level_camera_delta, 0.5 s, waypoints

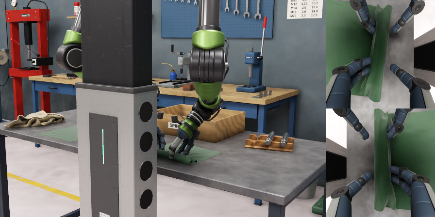R 52 435 1476, -35 91 23, 60 2 80, 41, tips 0 -28 145, 12 29 147, -12 30 147. L -29 429 1538, 33 90 -27, -60 -2 -80, 42, tips 0 30 146, 12 -28 147, -12 -30 147. Base. Camera 458, 0 17 99, 100 0 0

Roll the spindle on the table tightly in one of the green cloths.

R504498506490500507477t500517496i500487498m500487498 L506500508490500508481t500487496i500511498m500511498 B500500500
